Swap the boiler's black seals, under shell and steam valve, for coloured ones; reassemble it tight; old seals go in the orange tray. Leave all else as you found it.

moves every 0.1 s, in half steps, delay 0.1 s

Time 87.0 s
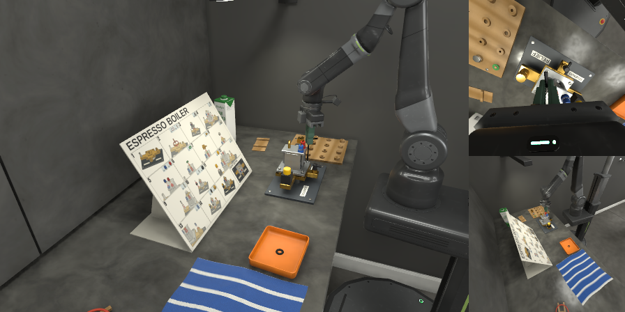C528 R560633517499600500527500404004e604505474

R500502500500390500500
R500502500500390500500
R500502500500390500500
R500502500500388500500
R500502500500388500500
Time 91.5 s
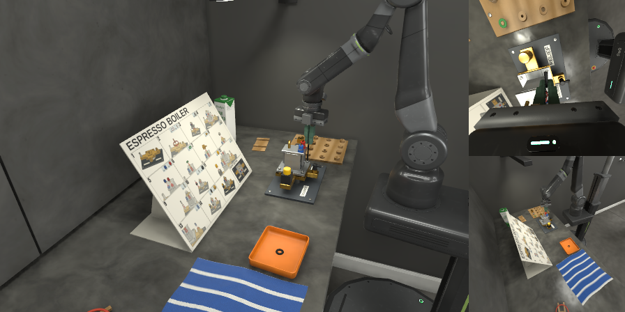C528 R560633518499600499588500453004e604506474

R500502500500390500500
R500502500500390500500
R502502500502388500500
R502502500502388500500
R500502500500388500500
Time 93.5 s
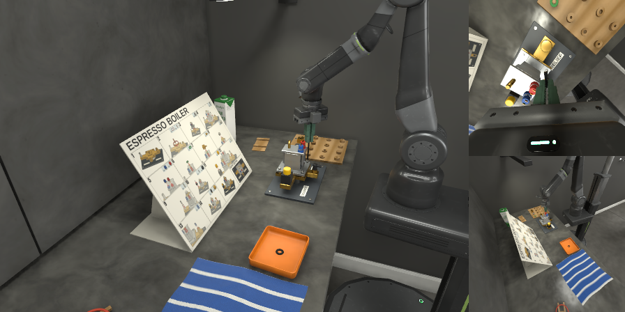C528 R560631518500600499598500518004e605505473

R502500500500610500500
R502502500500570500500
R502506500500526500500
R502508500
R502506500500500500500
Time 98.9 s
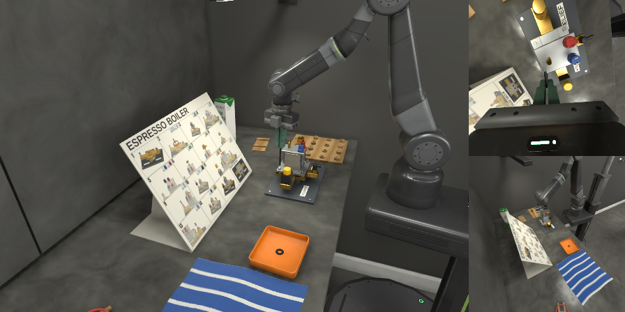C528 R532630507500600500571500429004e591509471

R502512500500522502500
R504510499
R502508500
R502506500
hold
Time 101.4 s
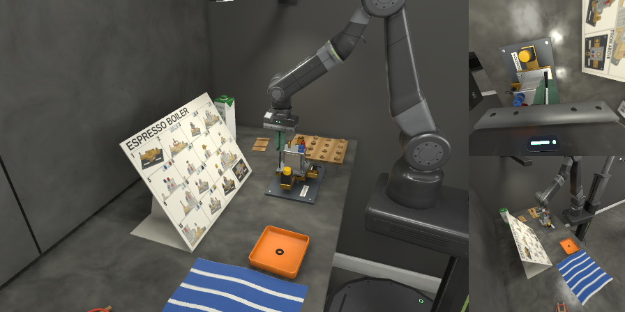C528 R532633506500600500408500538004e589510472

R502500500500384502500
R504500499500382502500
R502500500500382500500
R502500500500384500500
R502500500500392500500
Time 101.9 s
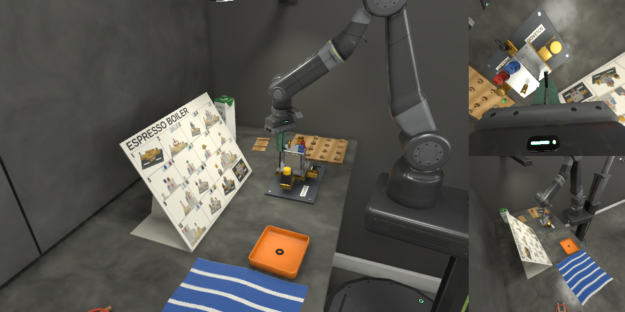C528 R532633506500600501422500437004e589510472

R502494500500430500500
R502488500500482500500
R502486500500544500500
R502492500500594500500
R500498500500616500500
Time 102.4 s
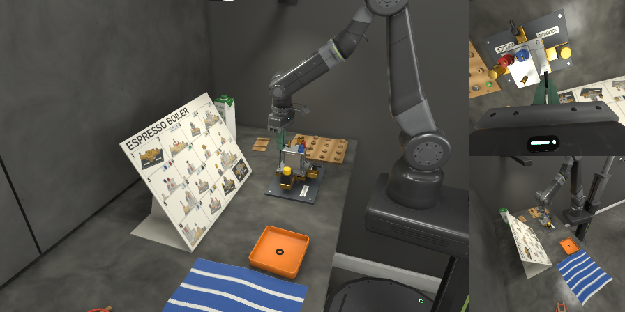C528 R533632506500600501435500424004e590509471

R500500500500620500500
R501500498500620500500
R501498498500620500500
R502498500500620500500
R500498500500620500500
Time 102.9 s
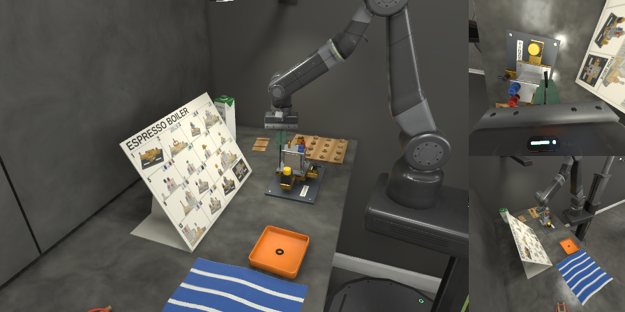C528 R532632506500600500403500524004e590510471

R500500500500620500500
R500500500500620500500
R502498501500620500500
R502498501500622500500
R502498500500622500500
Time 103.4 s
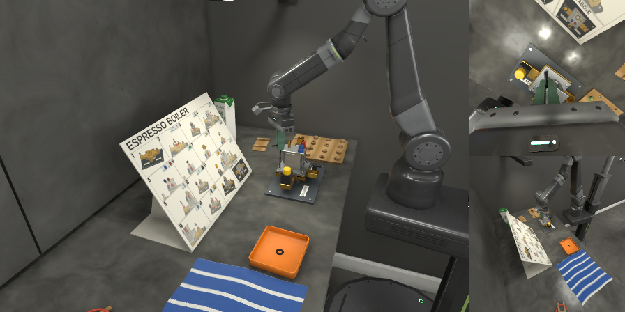C528 R532632506501600500478500598004e590510472

R500500500500620500500
R502500501500620500500
R502500501500620500500
R502498500500620500500
R502498500500620502500
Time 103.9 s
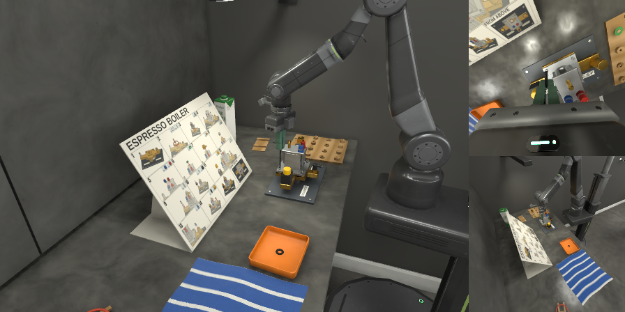C528 R532632507501600499584500554004e590510472

R502498500500620502500
R504498499500620500500
R504498499500622500500
R504500499500622500500
R502500500500620500500
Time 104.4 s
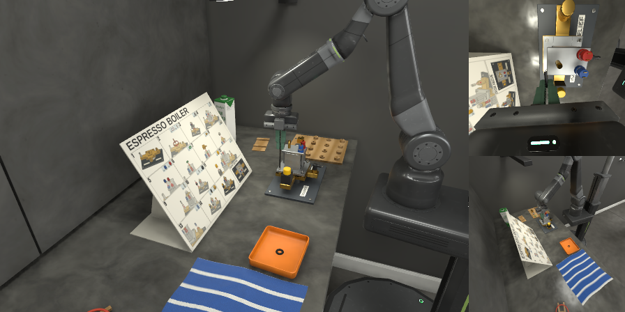C528 R532632507500600500591500458004e590510472

R502502500500612500500
R502504500500572500500
R502506500
R502506500
R502506500500500502500
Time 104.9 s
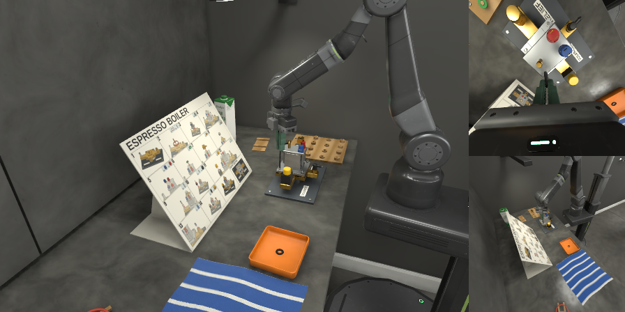C528 R532633507500600500547500412004e590510472

hold
hold
hold
R502500500500452500500
R502500500500402500500
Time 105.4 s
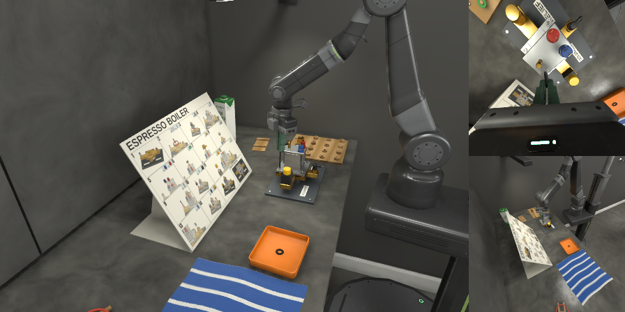C528 R533633507499600500550500413004e589510472

R500500500500380500500
R500500500500380500500
R500500500500380500500
R502500500500380500500
R502500500500380500500
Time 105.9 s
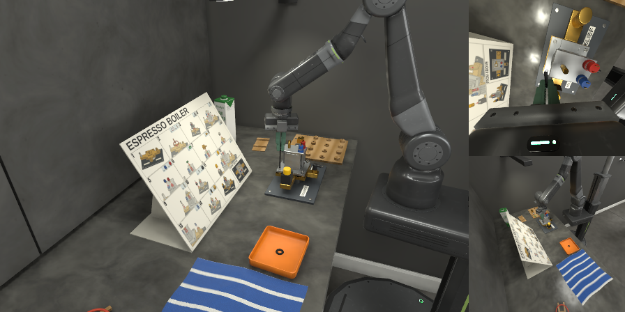C528 R532633507500600499599501515004e589510472

R501500498500380500500
R501500498500378500500
R501500498500378500500
R501500498500380500500
R501500498500380500500
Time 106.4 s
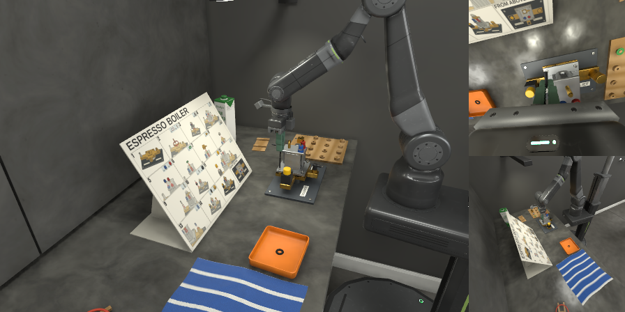C528 R532633506500600499541501591004e589510472

R501500498500380500500
R502500500500380500500
R502500500500380500500
R502500500502380500500
R501500498502378500500
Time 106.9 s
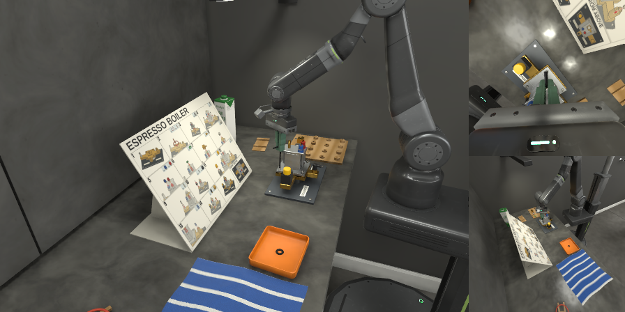C528 R532633506500600500437500577004e589510472

R502500500500378500500
R504500499500380500500
R504500499500380500500
R502500500500380500500
R502500500500380500500
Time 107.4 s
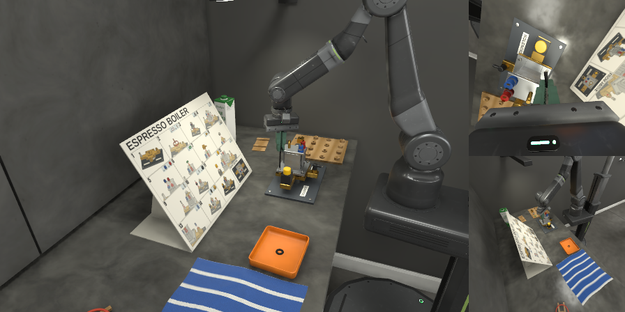C528 R532633506500600501403500477004e589510471

R502500500500380500500
R502500500500388500500
R502494500498428500500
R502488500498480500500
R502486500500544500500
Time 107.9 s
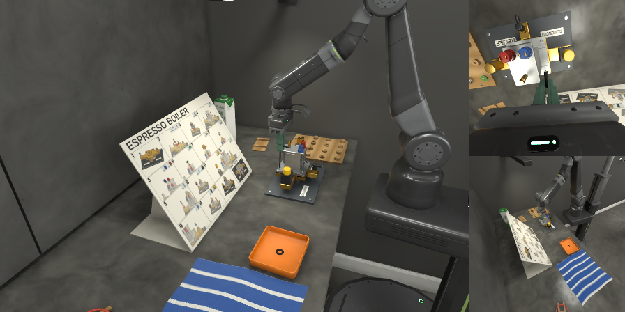C528 R532633506500600500454500411004e590510472

R502492500500594500500
R502498500500616500500
R500500500500620500500
R500500498500620500500
R501498498500620500500
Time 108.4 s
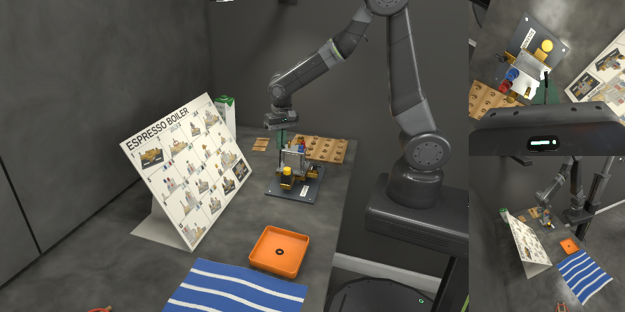C528 R532632506500600500402500480004e590509471

R502498500500620500500
R500498500500620500500
R500500500500620500500
R502500500500620500500
R502498501500622500500
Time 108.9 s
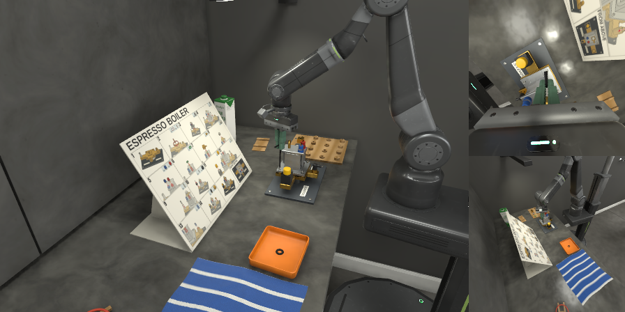C528 R532632506500600500438500579004e590510471

R500498502500622500500
R500498500500620500500
R502500500500620500500
R502500500500620500500
R502498501500620500500
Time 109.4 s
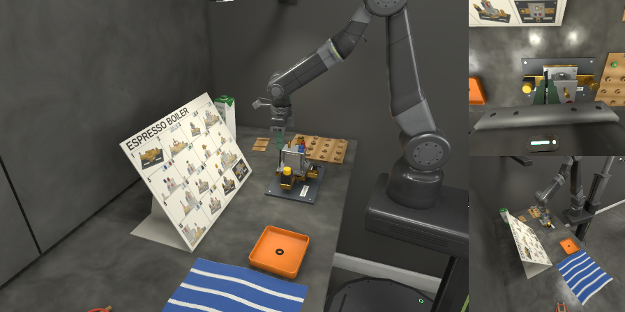C528 R532632506501600500543500590004e590510472

R502498501500620500500
R502498500500622502500
R502500500500622502500
R504498499500620500500
R504498499498620500500
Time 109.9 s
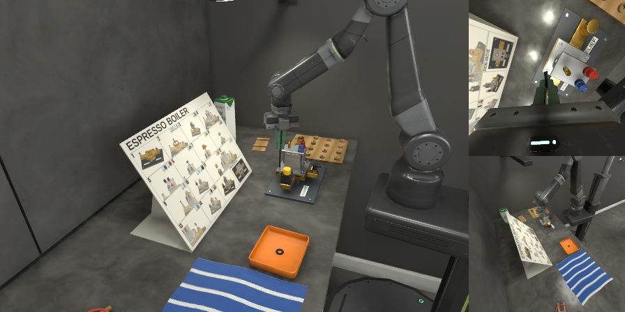C528 R532632507500600500600500501004e590510472

R502498500500620500500
R502500500500620500500
R502502500500612500500
R504504499500572500500
R504506499
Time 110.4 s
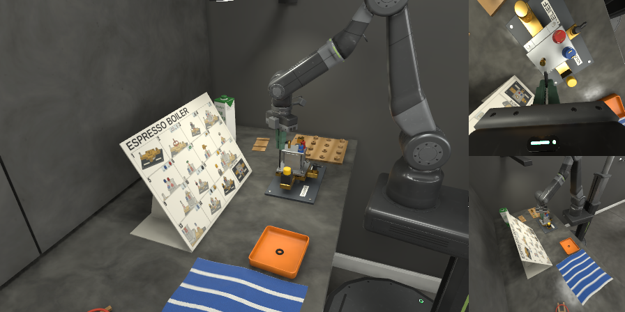C528 R532632507499600499551500414004e590510472

R502506500
R502506500500500500500
hold
hold
R502500500500452500500
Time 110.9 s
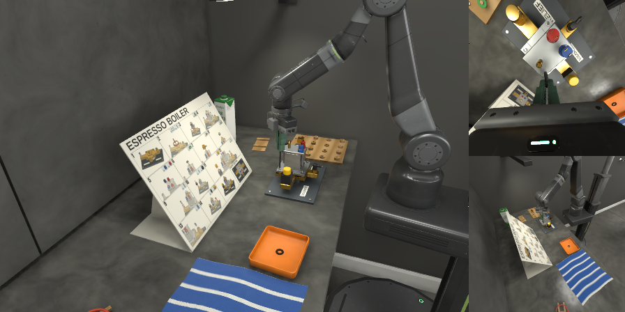C528 R533633507499600500547500412004e589510472

R502500500500402500500
R502500500500382500500
R500500500500380500500
R500500500500380500500
R500500500500380500500
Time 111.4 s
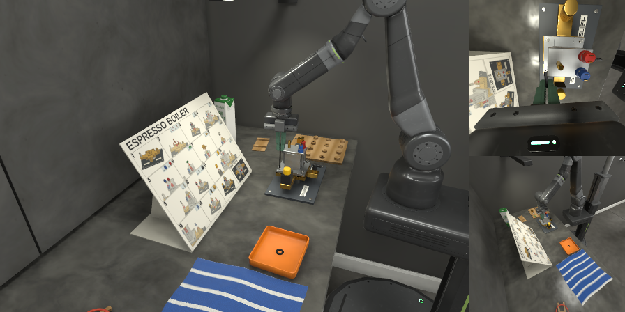C528 R532633507500600499598500482004e589510472

R502500500500380500500
R501500498500378500500
R501500498500378500500
R501500498500380500500
R501500498500380500500
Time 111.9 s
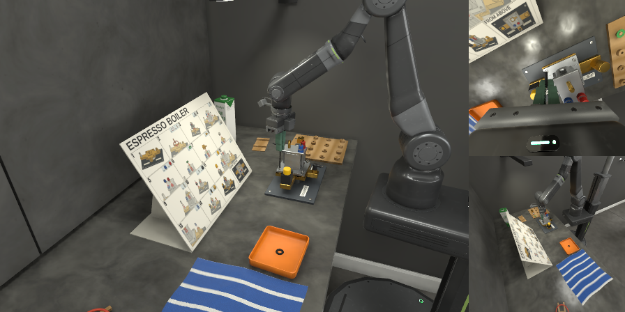C528 R532633507500600500560500580004e589510472

R501500498500380500500
R501500498500380500500
R502500500500380500500
R502500500500378500500
R502500500500378500500
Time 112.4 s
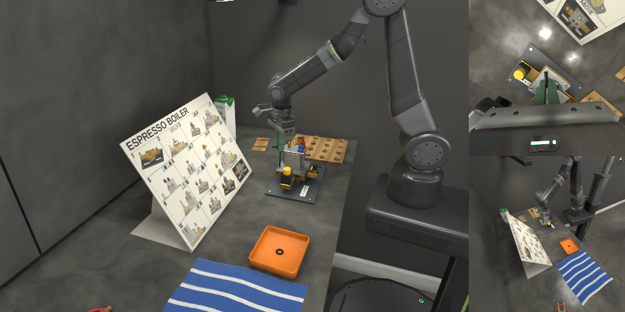C528 R532633506500600500455500589004e589510472

R501500498502380500500
R502500500500380500500
R504500499500380500500
R504500499500380500500
R504500499500380500500
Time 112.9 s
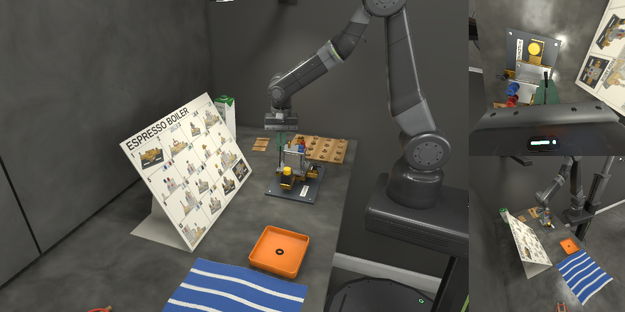C528 R532633506500600501400500500004e589510472

R502500500500380500500
R502500500500380500500
R502500500500386500500
R502494500498428500500
R502488500498482500500
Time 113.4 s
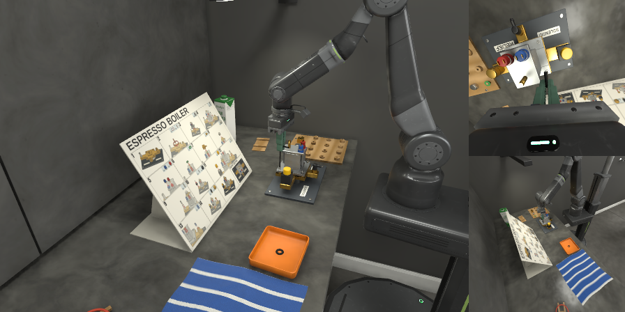C528 R533633506500600501451501413004e590510471

R502486500500546500500
R502492500500594500500
R500498498500616500500
R500500500500620500500
R502500500500620500500
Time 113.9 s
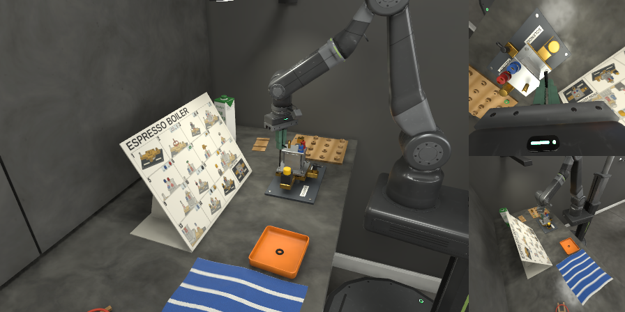C528 R532631506500600500409500459004e591509471

R502498500500620500500
R502498500500620500500
R500498500500620500500
R500500500500620500500
R500500500500620500500
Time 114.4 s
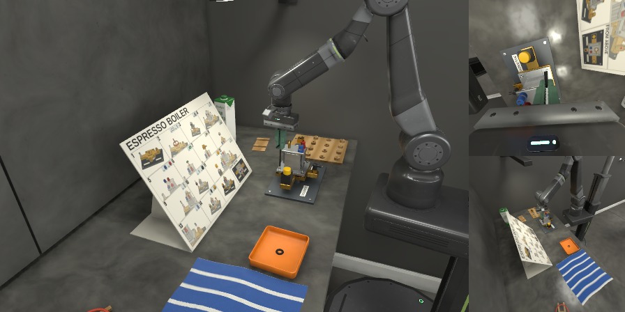C528 R532631506500600500423500564004e590509471

R500498500500620500500
R502498500500620500500
R502498501500620500500
R502500501500620500500
R502500500500622500500
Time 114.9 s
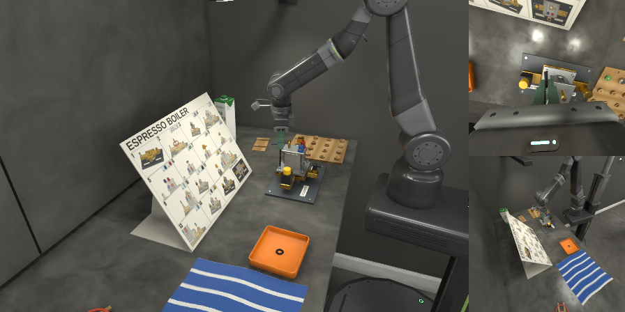C528 R532631506501600500522500598004e590510471

R502498500500622500500
R502498500500620500500
R502498500500620502500
R502500500500620502500
R504498501500620500500
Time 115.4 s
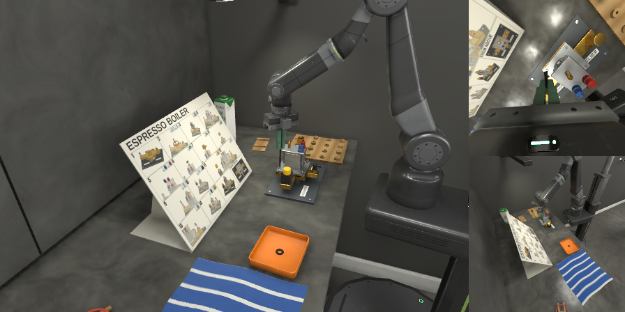C528 R532631506500600500597500523004e590510472

R504498501498620500500
R502498500500620500500
R502500500500620500500
R501502498500612500500
R504504499500572500500
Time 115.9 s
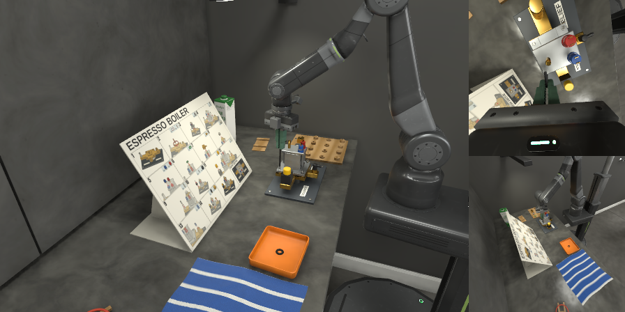C528 R532631507499600499565500424004e590509472

R502506500500528500500
R502506500
R502506500
hold
hold
